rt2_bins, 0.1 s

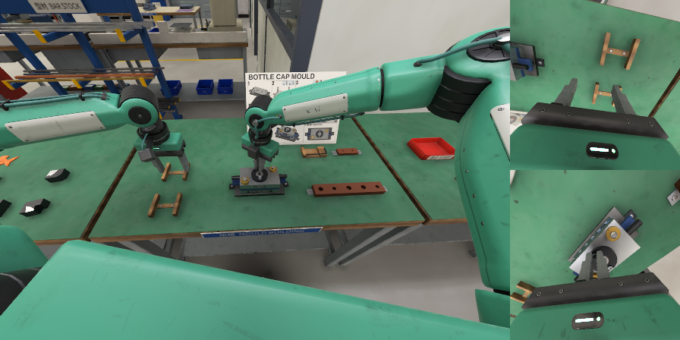R 524 69 91, -1 0 -100, -43 -90 0, 8. L 429 327 137, -1 0 -100, -22 98 1, 67. Camera 131 16 543, 63 11 -77, 17 -98 0

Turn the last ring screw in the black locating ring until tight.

0 128 128 128 127 128 83 255 128 128 128 128 128 128 99
